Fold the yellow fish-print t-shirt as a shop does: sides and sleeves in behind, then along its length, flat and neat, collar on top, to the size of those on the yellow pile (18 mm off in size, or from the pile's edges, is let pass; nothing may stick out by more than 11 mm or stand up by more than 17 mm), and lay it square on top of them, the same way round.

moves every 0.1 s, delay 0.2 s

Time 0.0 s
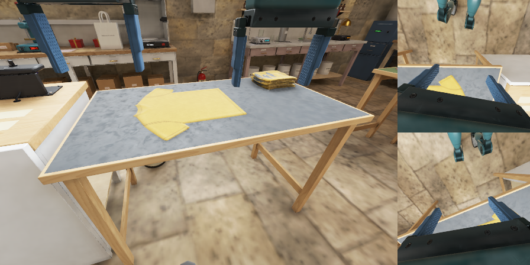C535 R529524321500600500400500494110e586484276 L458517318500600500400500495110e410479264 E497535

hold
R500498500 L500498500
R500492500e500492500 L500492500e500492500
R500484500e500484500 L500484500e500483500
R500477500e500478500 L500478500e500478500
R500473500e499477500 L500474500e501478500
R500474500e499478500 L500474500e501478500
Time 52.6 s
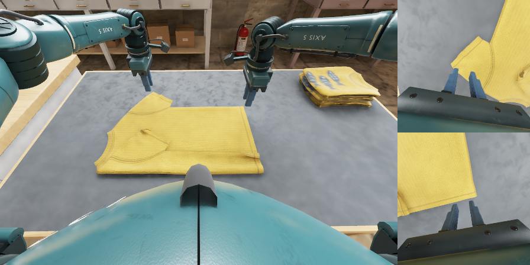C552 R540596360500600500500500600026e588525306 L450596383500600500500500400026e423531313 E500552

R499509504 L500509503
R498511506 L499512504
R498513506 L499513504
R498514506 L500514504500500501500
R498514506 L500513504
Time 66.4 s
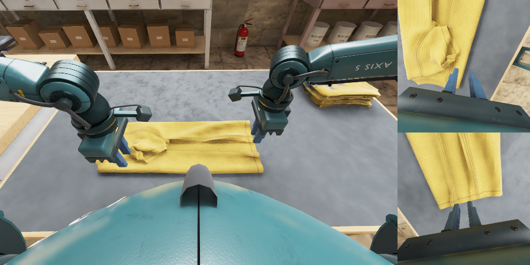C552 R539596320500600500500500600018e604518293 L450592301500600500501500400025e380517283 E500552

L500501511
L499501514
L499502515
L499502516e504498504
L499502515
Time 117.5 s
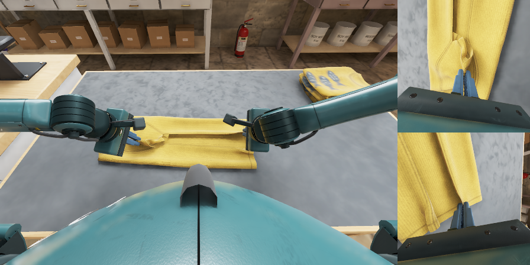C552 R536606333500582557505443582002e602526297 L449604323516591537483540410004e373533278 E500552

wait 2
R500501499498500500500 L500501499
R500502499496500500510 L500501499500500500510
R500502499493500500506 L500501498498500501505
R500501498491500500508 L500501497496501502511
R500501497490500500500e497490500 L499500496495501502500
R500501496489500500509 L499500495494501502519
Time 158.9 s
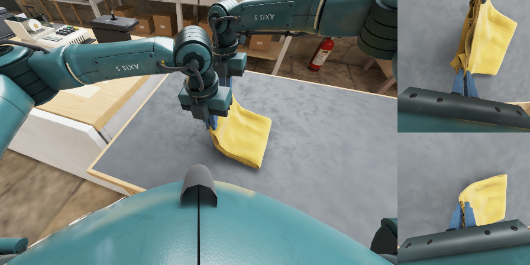C552 R521587358515598491590483459006e565518312 L506586323520598507590484459004e421541313 E500552

R502486499501500503500 L503486499501500503500
R502486499501500503500 L502486499501500503500
R502485500501500503500 L502486499501500503500
R502485500501500503500 L502486499501500503500
R502486500 L502486500501500503500
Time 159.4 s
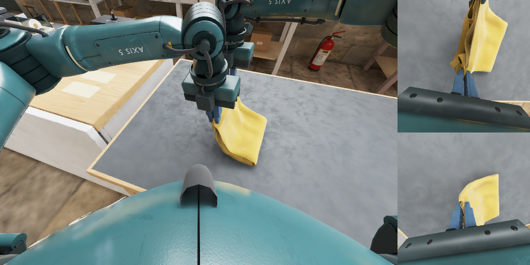C552 R522579357509599493590488459006e570514310 L508578323515598509591490459004e425535314 E500552

R502486499501500502500 L501486500501500503500
R501486500501500503500 L501486499501500502500
R501487500 L501487499501500502500
R501490500500500502500 L501489500501500502500
R500491500501500502500 L500492500
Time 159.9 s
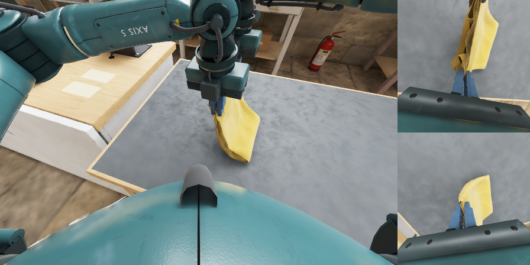C552 R523572357505600495591493459006e573511308 L508571322511599511591495459004e429530314 E500552

R500493500 L500493500500500501500
R500495500 L500495500
hold
hold
R500500500 L500500500
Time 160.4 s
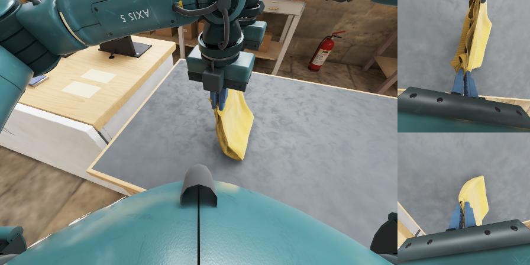C552 R523567357502600496591496459006e574509307 L509567322508599512591497459004e430527314 E500552

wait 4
R500498500 L500498500500501501500
R501496500500501501500 L499496500
R501493499500502501500 L499493500501501501500
R501492499 L498491500501502500500
R500490499501502500500 L498490500500503500500
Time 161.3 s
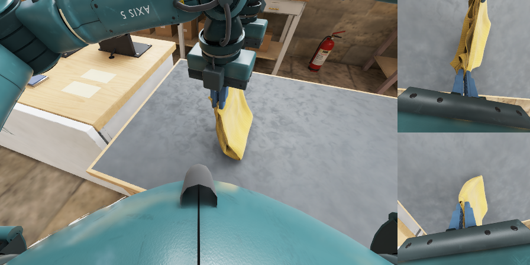C552 R523566357502600495591497458006e575509307 L509565322508599512591498458004e431526314 E500552

R501488499501503501500 L497488501500503501500
R501486499500505501500 L496487501500504501500
R502486498500505501500 L496486501501505501500
R501487498500505501500 L494487501501505501500
R501488497501506501500 L494488501501506501500
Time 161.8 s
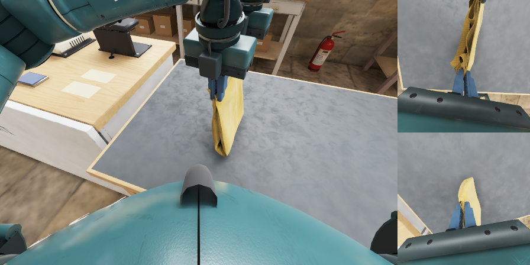C552 R524560356500600496588498452006e575507305 L507559323508599512588499453004e430523314 E500552

R501490497501507501500 L494490501500507501500
R501492497501507501500 L493492501500507502500
R500494497500507501500 L492494502501507502500
R499494496500508501500 L491495502501508501500e490491496
R498494494501509501500 L489495501501509501500e487487494
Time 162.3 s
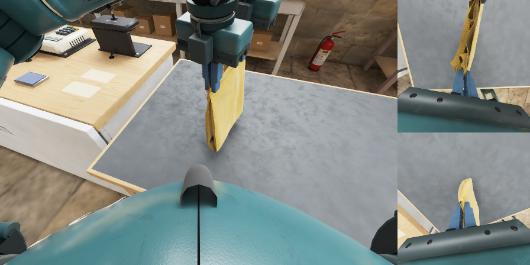C552 R524555355498600498582500443006e577504303 L504554323507599512582502443004e428521313 E500552

R498495493501510501500 L488495501501509501500e487492495
R497496493501510502500 L487495501501510501500e487497496
R496496493501510502500 L486496502501510501500e487500497
R495496493501511501500 L486496501501511502500
R495497492501511501500 L486497501501511502500
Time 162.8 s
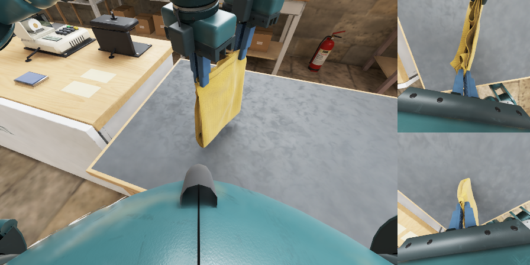C552 R523552351495600500571503430006e580501301 L498551324507599513571504430004e422517310 E500552

R495498491501510501500 L486498502502511501500
R495498492502510501500 L486499502502510501500
R495498492502510501500 L487499502501510501500
R496499492501510501500 L488500502501510501500
R496500492501510502500 L488500502502509501500
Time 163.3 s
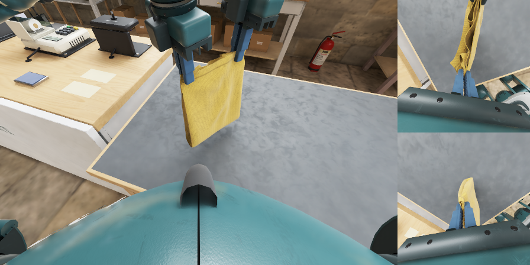C552 R520551347494600503556506418006e581499299 L490550325507599514556508418004e415518309 E500552

R495500492502510501500 L488500503502509502500
R494499492502509501500 L488499503502509502500
R494499492502509501500 L489500502502510501500
R495500492502509501500 L490500502502509500500
R496500493501508501500 L492500502502507501500
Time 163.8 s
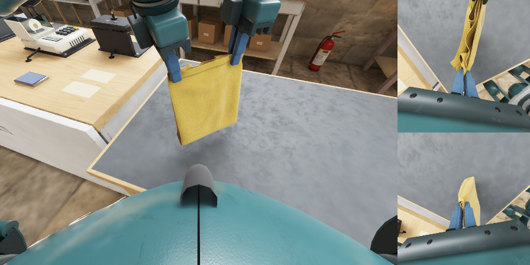C552 R518551343493599508541510409006e583496296 L484550326507598516541512409004e410519307 E500552

R496500494501506501500 L493500502502506501500
R496500496501505500500 L494500502501505501500
R497500497501504500500 L495500501501504500500
R498499497501503500500 L497500501501503500500
hold
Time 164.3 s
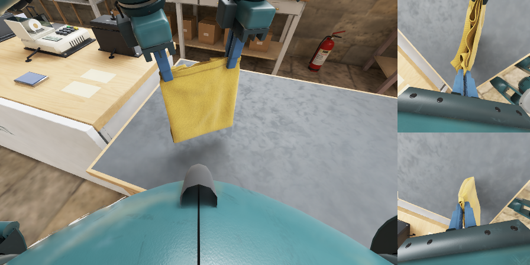C552 R515551340493599511529513405006e583494295 L480550327508598518530515406004e405521306 E500552

L500500500
hold
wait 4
R500499500 L500498500
R500494500e499493499 L500493500e500494500
R500486500e499484499 L500486500e500486500
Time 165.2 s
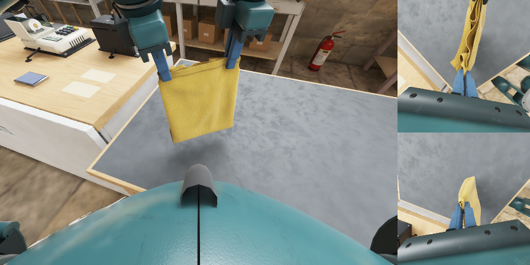C552 R515551339493599512528514405006e583493294 L480550327509598518528515405004e404521305 E500552

R500478500e499478499 L500479500e500479500
R500474500e500477499 L500474500e501476500
R500474500e500478499 L500474500e501477500
R500477500e500479500 L500477500e500478500
R500479500e500479500 L500479500e500479500
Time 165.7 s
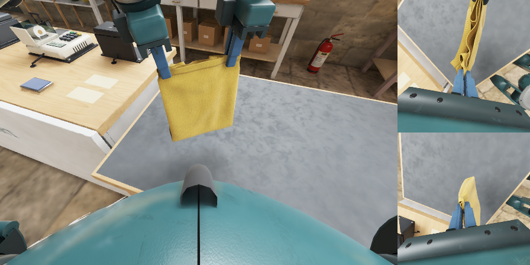C552 R515549339493599512528514405006e582494294 L480548327509598518528515405004e405522305 E500552

R500480500e500479500 L500480500e500479500
R500479500e500479500 L500479500e500479500
R500480500e500479500 L500480499e500480500
R500483500e500480501 L500483500e499481500
R500489500e501484501 L500490500e499486500
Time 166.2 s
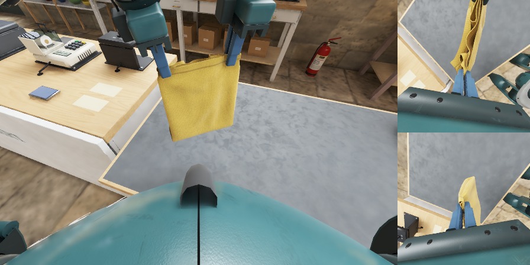C552 R515549339493599512528514405006e582493294 L480548327509598518528515405004e405521305 E500552

hold
hold
hold
hold
hold
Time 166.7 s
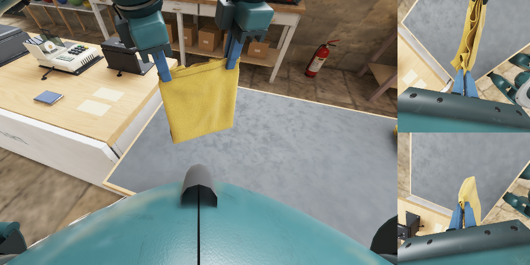C552 R515551339493599512528514405006e583493294 L480550327509598518528515405004e404521305 E500552

L500499500
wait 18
B499499500
B498497500
B496495500
B495492501
B493490501
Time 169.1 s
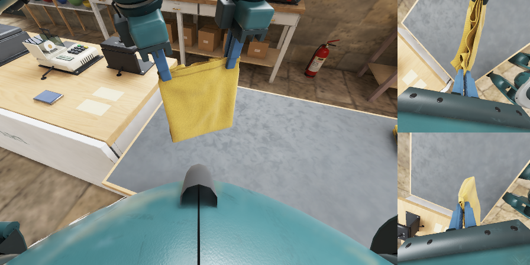C552 R515551339493599512528514405006e582493294 L480550327509598518528515405004e404521305 E500552

B492488501
B490487500
B489485501
B488483501
B486481501
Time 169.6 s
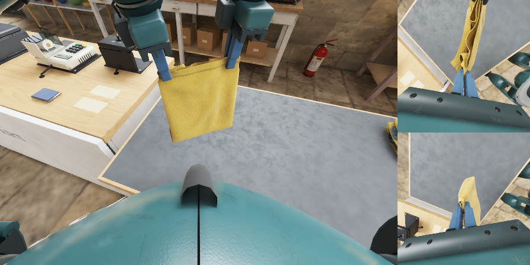C552 R515551339493599512528514405006e582493295 L480550327509598518528515405004e404521306 E500552

B485479501
B484477502
B482475502
B481474502
B480472501
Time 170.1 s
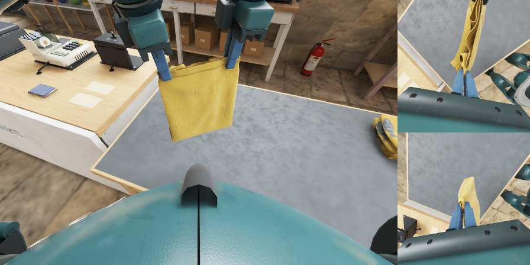C552 R515551339493599512528514405006e581493295 L480550327509598518528515405004e403521306 E500552

B479471502
B478469502
B477468502
R500500500 B476466502
B475465502
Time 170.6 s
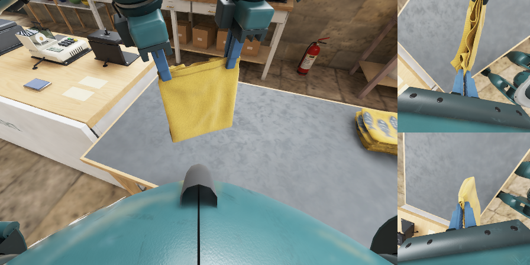C552 R515551339493599512528514405006e581493295 L480550327509598518528515405004e403521306 E500552

B474464502
B473464502
B473463503
B473461503
B472460502
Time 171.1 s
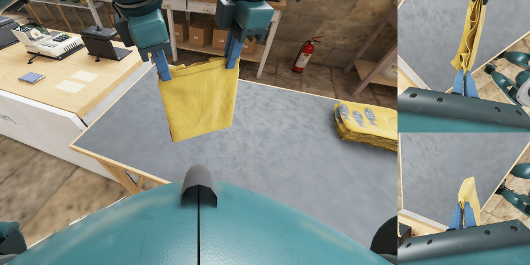C552 R515551339493599512528514405006e581493295 L480550327509598518528515405004e403521307 E500552

B471460502
B471460503
B470459503
B470458503
B470458502
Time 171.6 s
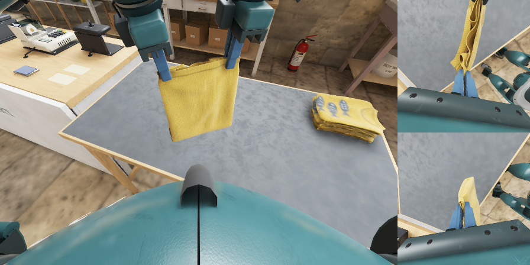C552 R515551339493599512528514405006e581493296 L480550327509598518528515405004e403521307 E500552

B470458502
B470458503
B470459503
B470458503
B470459502
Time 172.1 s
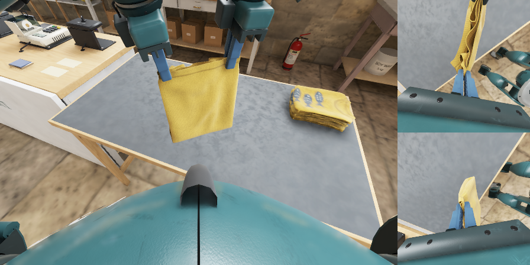C552 R515551339493599512528514405006e580493296 L480550327509598518528515405004e402521307 E500552

B471459502
B471459502
B471460503
B471460503
B473462503
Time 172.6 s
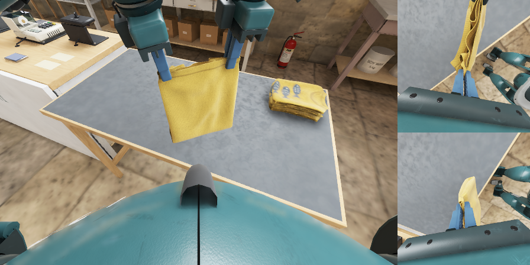C552 R515551339493599512528514405006e581493296 L480550327509598518528515405004e402521307 E500552

B473462502
B474464502
B474464502
B475465502
B476467502
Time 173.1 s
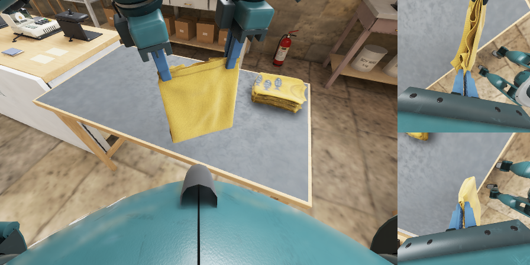C552 R515551339493599512528514405006e581493295 L480550327509598518528515405004e403521307 E500552

B477468502
B478469502
B480471502
B480473502
B481475502
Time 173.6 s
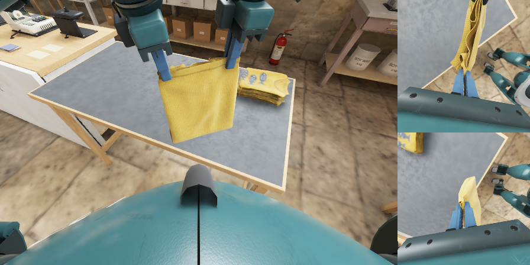C552 R515551339493599512528514405006e581493295 L480550327509598518528515405004e403521306 E500552

B482476502
B484477501
B486479501
B487481501
B488484501
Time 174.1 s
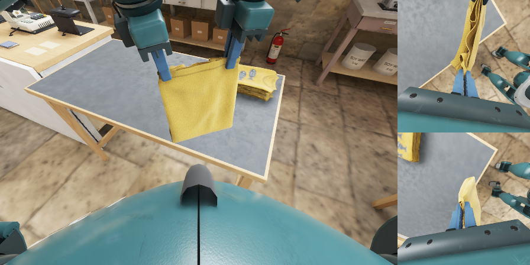C552 R515551339493599512528514405006e581493295 L480550327509598518528515405004e403521306 E500552

B489485501
B491487501
B492489501
B493491500
B495493500
